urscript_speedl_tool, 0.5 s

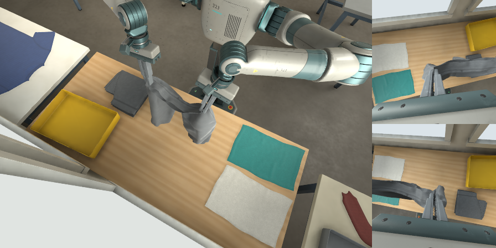R -144 656 464, 4 97 -22, -87 14 47, 5. L 79 655 338, -20 98 -8, -86 -14 50, 4. Base. Camera 1986, 1 92 38, 100 -1 0

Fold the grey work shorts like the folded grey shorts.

speedl(in_tool([0.000, 0.000, 0.000, 0.00, 0.00, 0.00]), a=5) # right
rq_move(255) # right
speedl(in_tool([0.000, 0.000, 0.000, 0.00, 0.00, 0.00]), a=5) # left
rq_move(251) # left
set_base([0.000, 0.000, 0.000])
